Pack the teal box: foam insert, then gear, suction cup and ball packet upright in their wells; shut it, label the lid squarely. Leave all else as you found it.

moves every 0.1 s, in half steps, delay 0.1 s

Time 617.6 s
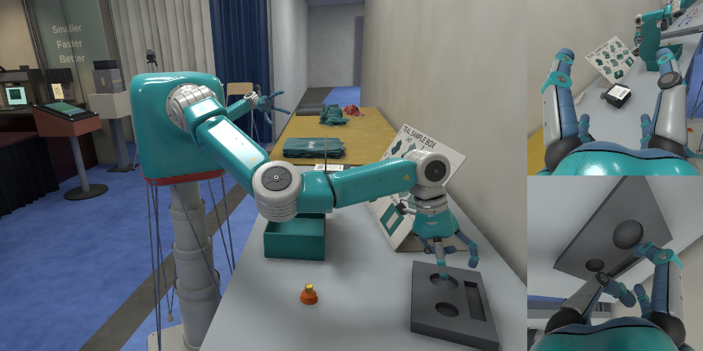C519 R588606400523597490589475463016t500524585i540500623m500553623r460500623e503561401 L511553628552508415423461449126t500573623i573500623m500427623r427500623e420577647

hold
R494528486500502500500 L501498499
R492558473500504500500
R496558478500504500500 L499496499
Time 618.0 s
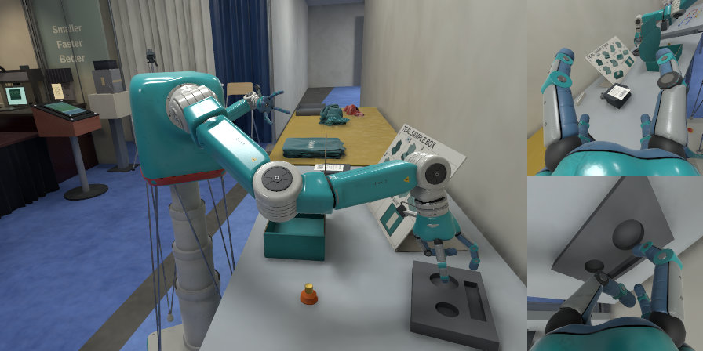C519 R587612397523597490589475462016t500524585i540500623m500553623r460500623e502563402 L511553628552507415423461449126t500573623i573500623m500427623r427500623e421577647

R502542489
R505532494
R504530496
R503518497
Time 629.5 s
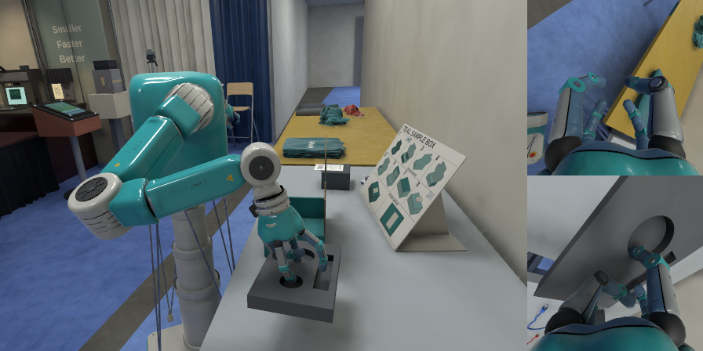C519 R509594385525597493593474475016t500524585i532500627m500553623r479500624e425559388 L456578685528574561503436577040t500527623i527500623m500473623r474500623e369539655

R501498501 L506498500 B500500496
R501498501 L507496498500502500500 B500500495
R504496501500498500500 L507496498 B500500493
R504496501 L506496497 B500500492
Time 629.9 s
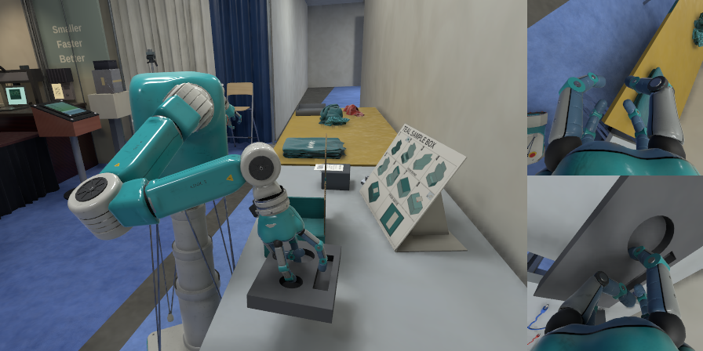C519 R508594384525597493593474475016t500524585i532500627m500553623r479500624e424559388 L460578685529574560505436577040t500527623i527500623m500473623r474500623e371538656

R504498504 L504498498 B500500491
R510498507500498500500 L504498498500502500500 B500499491
R513496507500496500500 Le503508500 B500499491
R515496508500496500500 L501496499 B500499490
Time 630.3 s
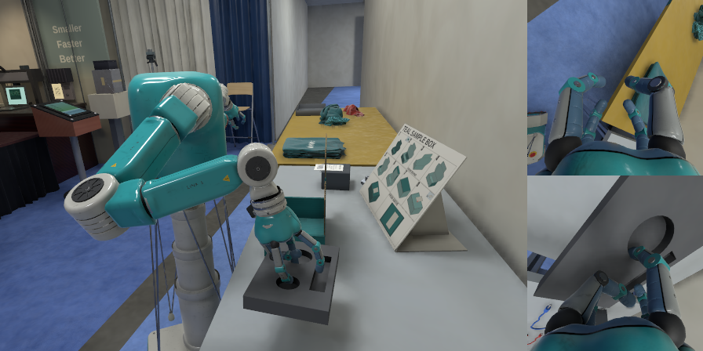C519 R507594384525597493593474474016t500524585i532500627m500553623r479500624e423559387 L464578684531574559507436576040t500527623i527500623m500473623r474500623e375539658

R516496509500496500500 L503496497 B500499488
R516496509500496500500 L504496496 B500498488
R520498510500496500500 L506498497 B500498487
R523498513500496500500 L504498498500502500500 B500498486
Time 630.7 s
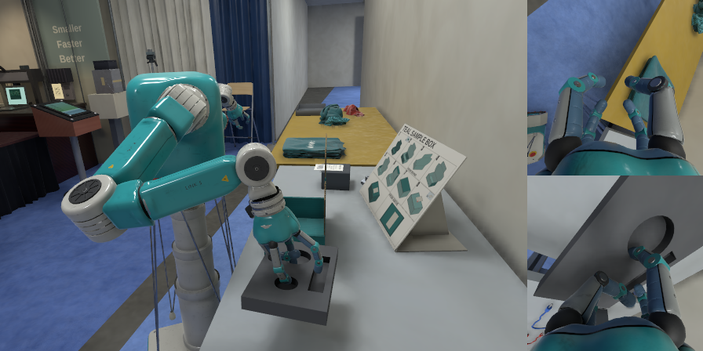C519 R507594383525597493593474474016t500524585i532500627m500553623r479500624e423559386 L471578682533574558510436576040t500527623i527500623m500473623r474500623e381539660

R522498512500496500500 L504496498 B500498485
R523498513500494500500 L504496498 B500498484
R528496514500494500500 L504498498 B500498483
R528496517501494499500 L504498498 B500498483
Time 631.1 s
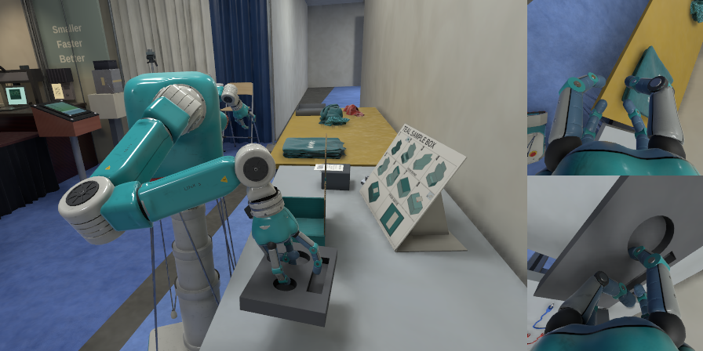C519 R506594383525597493593474474016t500524585i532500627m500553623r479500624e422559384 L480578679536574556514436575040t500527623i527500623m500473623r474500623e388538662

R528496517501494499500 L504496498 B500497482
R529498516500494500500 L504496498500502500500 B500497481
R533498517500494500500 L506498497 B500497480
R533498520500494500500 L506498497 B499497479
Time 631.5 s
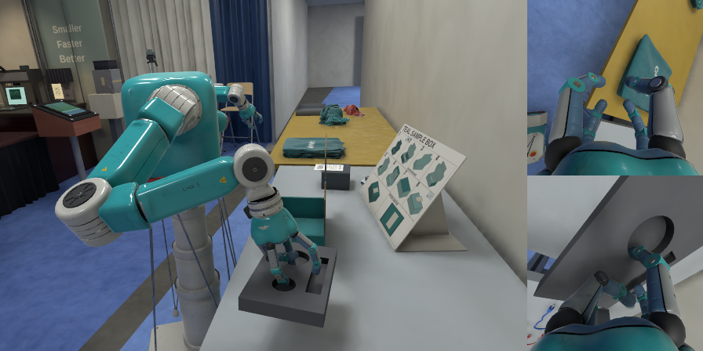C519 R505594383525597493593474473016t500524585i532500627m500553623r479500624e422559382 L490578676540574554519436574040t500527623i527500623m500473623r474500623e397538665

R533496520500492500500 L503498497 B499496479
R533496520500492500500 L500498497 B499496477
R536498520500492500500 L504496496 B499496477
R539498520500492500500 B499495477
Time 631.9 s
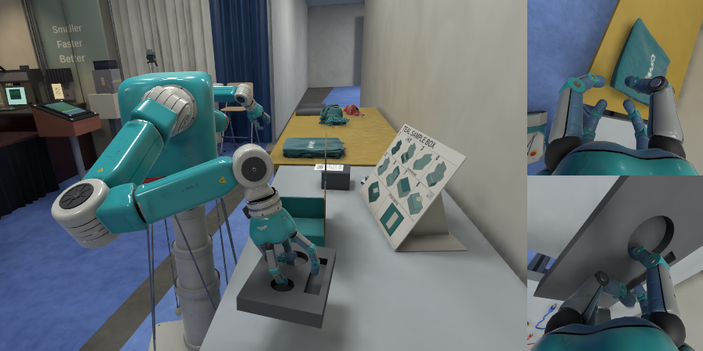C519 R505594382524597493593475473016t500524585i532500627m500553623r479500624e421559381 L499578672542574552523436573040t500527623i527500623m500473623r474500623e407538667

R539496522501492499500 L503498497499502499500 B499495477
R539496522501492499500 B499494476
R542496522500490500500 L501498499 B499494476
R544498524500490500500 L503496497 B498493476
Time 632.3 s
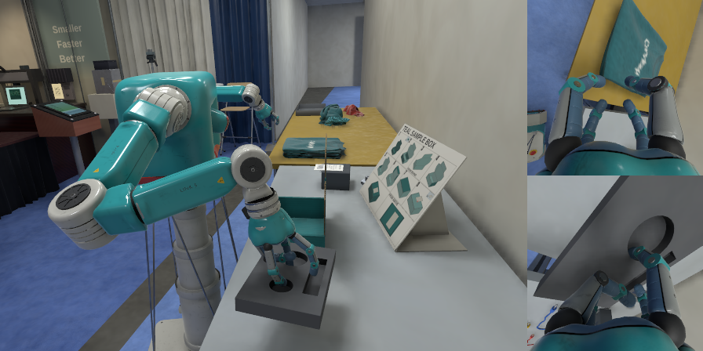C519 R505594382524597493593475473016t500524585i532500627m500553623r479500624e421559379 L512578665547574547529436571040t500527623i527500623m500473623r474500623e418538668

R544496524500492500500 B498493475
R541496524500492500500 L500498497e503504500 B498493474
R544496524500490500500 L501498496e504508498 B498492474
R546498523501490499500 L503498494 B498491474
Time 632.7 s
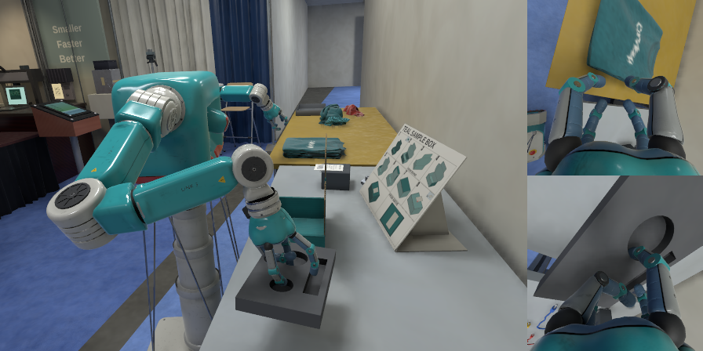C519 R504594382524597493593475472016t500524585i532500627m500553623r479500624e421558379 L521578660550574544533436569040t500527623i527500623m500473623r474500623e429539669

R544498524501490499500 L501496496 B498491473
R544496524500490500500 L500496497 B498490473
R544496524500490500500 L500496497 B499489474
R548498525500490500500 L500498497 B499489474
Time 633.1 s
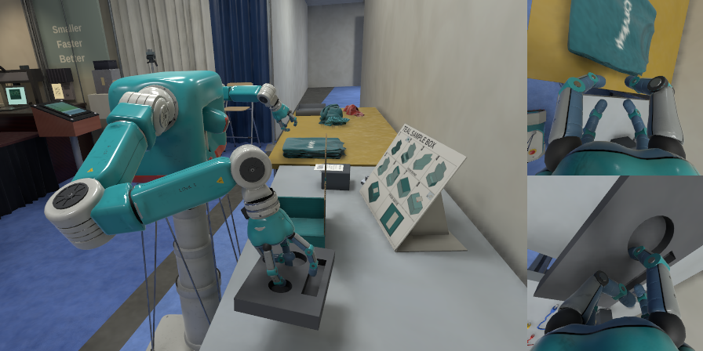C519 R504594382524597493592475472016t500524585i533500627m500553623r479500624e420558379 L532578651553574540539436567040t500527623i527500623m500473623r474500623e442539669

R549498526500490500500 B498488475
R548496528500490500500 L497498500 B498488474
R544496526500490497500 L497496497 B499487473
R544496524500490497500 L500496494 B499486473
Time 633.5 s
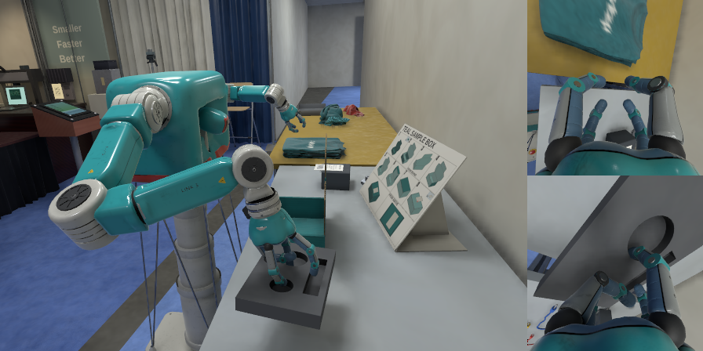C519 R504594382525597493592474472016t500524585i533500627m500553623r479500624e421559380 L541578643556574536544436564040t500527623i527500623m500473623r474500623e453539668

R546498523500490500500 L501498496 B499486474
R546496526500490500500 L499498499 B499485474
R546496526500490500500 B499484475
R545498525500490500500 L497496497 B499484475
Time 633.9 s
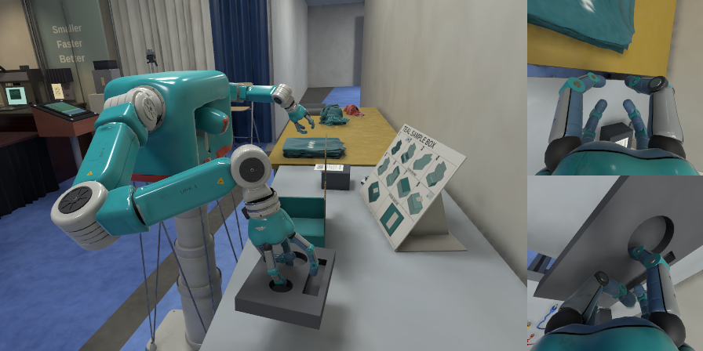C519 R504594382525597493593474472016t500523585i533500627m500553623r479500624e421561382 L550578634559574532548436560040t500527623i527500623m500473623r474500623e465539666

R544498524500490500500 B500483474
R542496522500490500500 L500496497 B500482474
R544496524501490499500 L500498497 B500482477
R544496526500490500500 L494498500 B501481475
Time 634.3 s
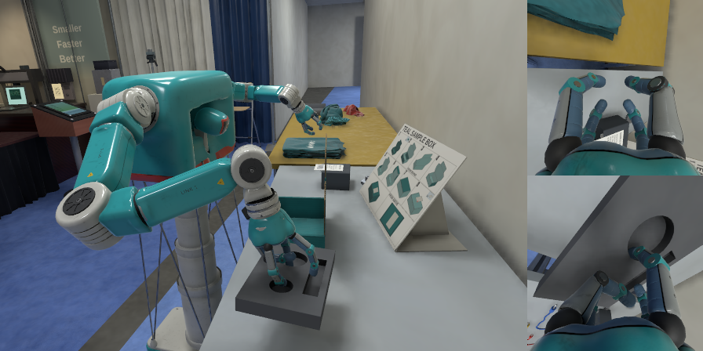C519 R505594383525597493593474473016t500524585i533500627m500553623r479500624e421562384 L558578625561574528552436556040t500527623i527500623m500473623r474500623e475539664

R538496524500492500500 L496496499 B501480475
R543496521500492500500 L499496499 B501480478
R544496524500490500500 B502479475
R536496522500492500500 L496498499 B502478476
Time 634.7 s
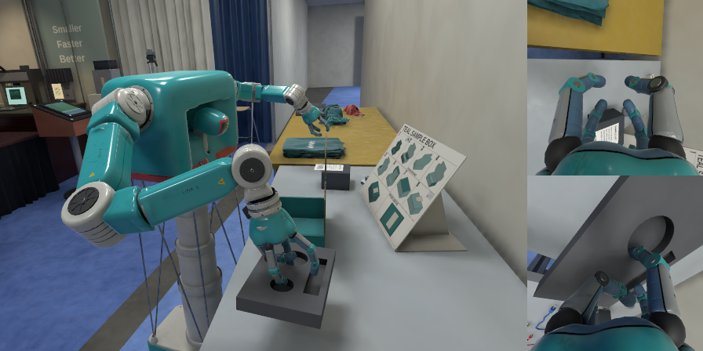C519 R504594383524597493593475472016t500524585i533500627m500553623r479500624e421562387 L565578616563574523556436552040t500527623i527500623m500473623r474500623e485539660

R538498521500492500500 L497498497e499510499 B502477480
R541496524500490497500 L494496500e499506499 B503477477
R535494521500492497500 L494496500e501500499 B504476477
R533496520500492500500 L497496500 B504475481
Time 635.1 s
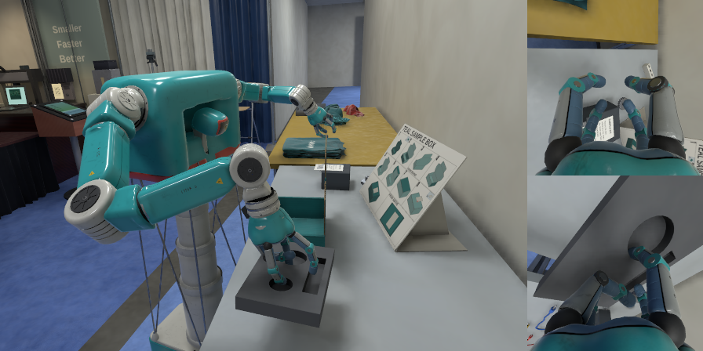C519 R504594383525597493593474472016t500524585i533500627m500553623r479500624e421563390 L570578607564574519560436548040t500527623i527500623m500473623r474500623e494540657

R536498520500492500500 L496498502500498500500 B504475482
R536496522500492500500 L493498505 B504474482
R531496520500492500500 B504474483
R532496518500492500500 L494496503 B504473484
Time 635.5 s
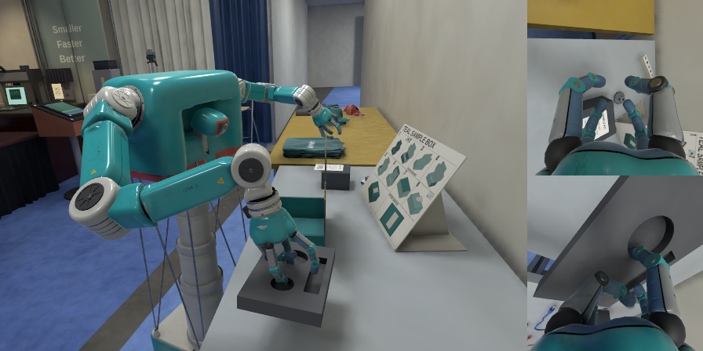C519 R505594384525597493593475473016t500524585i533500627m500553623r479500624e422562393 L574578600565574516562436546040t500527623i527500623m500473623r474500623e501540654

R530496517500494500500 L494498503 B505472485
R528496517500494500500 L494498503500498500500 B505472486
R530496517500492500500 L493496505 B504471492
R531496520499492499500 L492496509500498500500 B503471490
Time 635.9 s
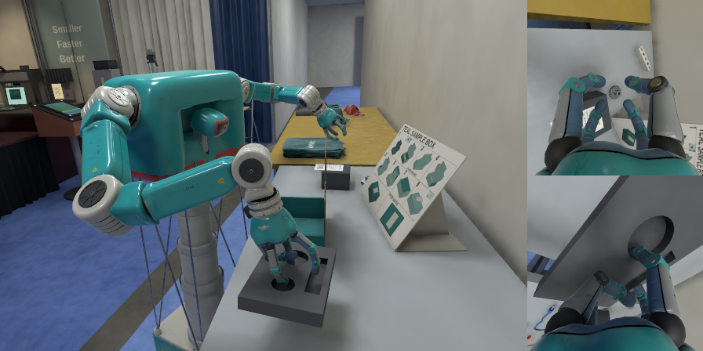C519 R508594384524597494593475475016t500523585i533500627m500553623r479500624e424561395 L577578595565574514563436544040t500527623i527500623m500473623r474500623e506540652

R522494517 L495496506 B504471486
R512496511500498500500 L498498496 B504471484
R514500505500496500500 L501498493 B504470492
R523498513500494500500 L496496507 B503470492
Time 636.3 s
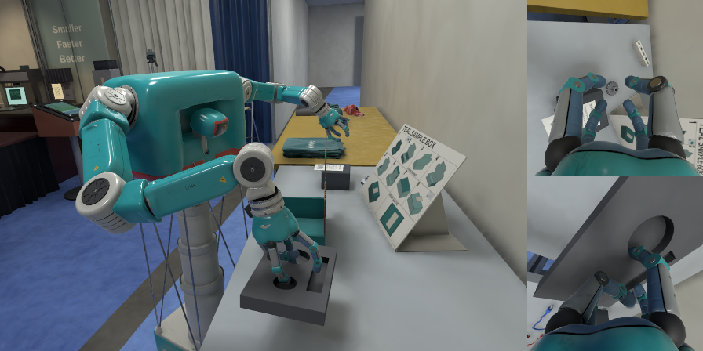C519 R507594384524597493593475474016t500524585i533500627m500553623r479500624e423561396 L580578589566575512565436542040t500527623i527500623m500473623r474500623e511540648

R521494516 B503470492
R513494512500496500500 L493498505 B503470491
R510498504 B504469492
R510498507500498500500 L499498501 B504469493
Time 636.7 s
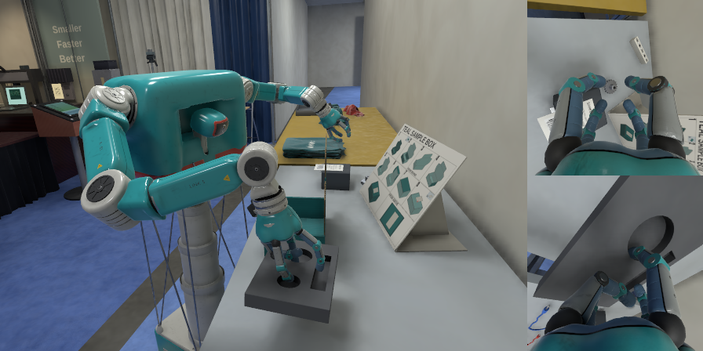C519 R507594384524597493593475474016t500523585i533500627m500553623r479500624e424560398 L581578586566575510566436540040t500527623i527500623m500473623r474500623e514540647

R512496508500496500500 L495496506500498500500 B503468499
R516494512 L489496515 B503468501
R512494511499498499500 L492496512500498500500 B503468499
hold
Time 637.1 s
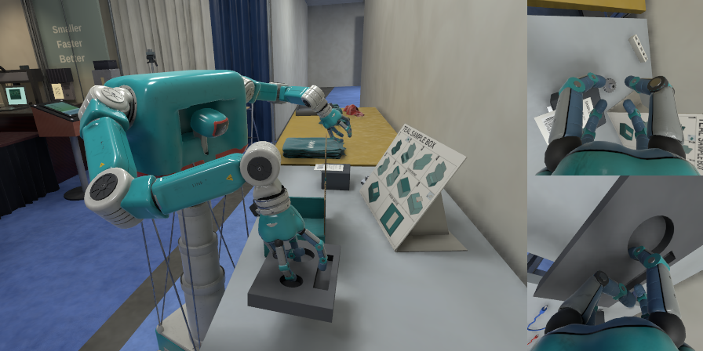C519 R509594386525597493594474476016t500524585i533500627m500553623r479500624e427560399 L580578588566575511566436541040t500527623i527500623m500473623r474500623e513540647

B503468498
hold
hold
hold
